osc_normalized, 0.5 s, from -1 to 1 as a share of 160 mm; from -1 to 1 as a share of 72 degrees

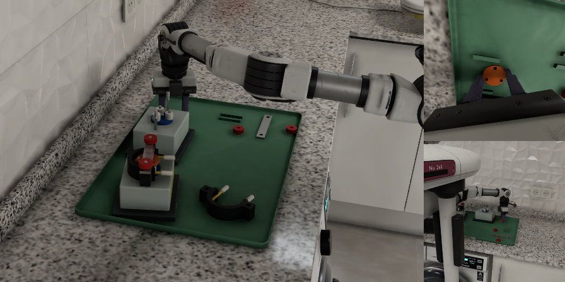R 883 -115 917, 0 0 -100, -87 -50 0, 47. Base. Camera 255 1425 1762, 28 -83 -48, -94 -34 5

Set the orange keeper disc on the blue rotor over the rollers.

[-0.009, 0.065, 0.475, -0.001, -0.002, 0.027, 0.33, 0.000, 0.000, 0.000]
